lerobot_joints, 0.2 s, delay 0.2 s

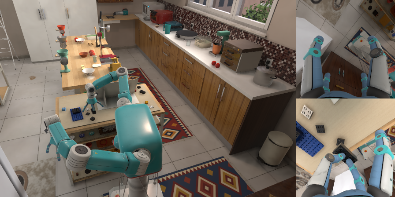R joints 70 119 -75 123 -74 73 94, 303 -505 140, 1 0 -100, -26 97 0, 7, tips 0 -10 123, 86 0 116, 0 10 123, -86 0 116. L joints 116 33 -83 75 -65 92 -24, 483 36 267, 0 1 -100, 0 -100 -1, 126, tips 0 73 123, 73 0 123, 0 -73 123, -73 0 123. Torso joints 341. Base. Camera 197 933 1202, -21 -80 -56, -97 23 4
{"right_j1.pos": 70.0, "right_j2.pos": 119.4, "right_j3.pos": -75.5, "right_j4.pos": 123.1, "right_j5.pos": -74.4, "right_j6.pos": 73.3, "right_j7.pos": 94.0, "right_grip.pos": 6, "right_thumb_x.pos": 0.0, "right_thumb_y.pos": -10.4, "right_thumb_z.pos": 123.3, "right_index_x.pos": 85.6, "right_index_y.pos": 0.0, "right_index_z.pos": 116.2, "right_middle_x.pos": 0.0, "right_middle_y.pos": 10.5, "right_middle_z.pos": 123.2, "right_ring_x.pos": -86.1, "right_ring_y.pos": 0.0, "right_ring_z.pos": 116.0, "left_j1.pos": 116.4, "left_j2.pos": 32.6, "left_j3.pos": -83.3, "left_j4.pos": 74.6, "left_j5.pos": -64.8, "left_j6.pos": 92.2, "left_j7.pos": -24.1, "left_grip.pos": 100, "left_thumb_x.pos": 0.0, "left_thumb_y.pos": 72.7, "left_thumb_z.pos": 123.1, "left_index_x.pos": 72.8, "left_index_y.pos": 0.0, "left_index_z.pos": 123.1, "left_middle_x.pos": 0.0, "left_middle_y.pos": -72.8, "left_middle_z.pos": 123.1, "left_ring_x.pos": -72.8, "left_ring_y.pos": 0.0, "left_ring_z.pos": 123.1, "t1.pos": 341.3, "forward.pos": 0.0, "left.pos": 0.0, "turn_left.pos": 0.0}

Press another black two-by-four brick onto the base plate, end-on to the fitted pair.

{"right_j1.pos": 69.9, "right_j2.pos": 120.2, "right_j3.pos": -75.6, "right_j4.pos": 123.6, "right_j5.pos": -74.3, "right_j6.pos": 72.9, "right_j7.pos": 93.6, "right_grip.pos": 0, "right_thumb_x.pos": 0.0, "right_thumb_y.pos": -6.3, "right_thumb_z.pos": 121.3, "right_index_x.pos": 85.6, "right_index_y.pos": 0.0, "right_index_z.pos": 116.5, "right_middle_x.pos": 0.0, "right_middle_y.pos": 4.6, "right_middle_z.pos": 120.2, "right_ring_x.pos": -86.0, "right_ring_y.pos": 0.0, "right_ring_z.pos": 116.5, "left_j1.pos": 116.7, "left_j2.pos": 32.4, "left_j3.pos": -83.2, "left_j4.pos": 74.7, "left_j5.pos": -64.7, "left_j6.pos": 92.3, "left_j7.pos": -23.8, "left_grip.pos": 100, "left_thumb_x.pos": 0.0, "left_thumb_y.pos": 72.7, "left_thumb_z.pos": 123.1, "left_index_x.pos": 72.8, "left_index_y.pos": 0.0, "left_index_z.pos": 123.1, "left_middle_x.pos": 0.0, "left_middle_y.pos": -72.8, "left_middle_z.pos": 123.1, "left_ring_x.pos": -72.8, "left_ring_y.pos": 0.0, "left_ring_z.pos": 123.1, "t1.pos": 341.3, "forward.pos": 23.1, "left.pos": -4.1, "turn_left.pos": 6.3}
